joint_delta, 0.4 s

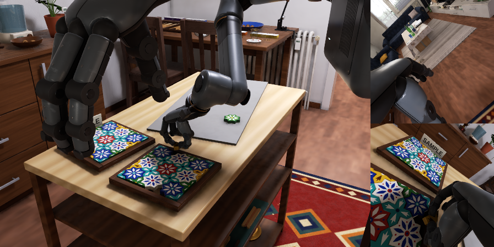R joints 75 44 -112 117 34 -83 143, 482 -92 818, 1 0 -100, 83 -56 1, 4, tips 17 31 108, 25 57 110, 6 45 63, -13 42 57. L joints 67 124 -56 119 -98 85 -102, 428 443 1162, 0 1 -100, -49 -87 0, 96, tips 17 13 122, 29 -106 123, 6 -107 125, -18 -107 121. Torso joints 682. Base. Camera 315 716 1285, 16 -89 -44, -99 -17 -1

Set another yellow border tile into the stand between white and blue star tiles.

R493488496485496498501496t501507497i500493496m500500500r500499501 B500500500
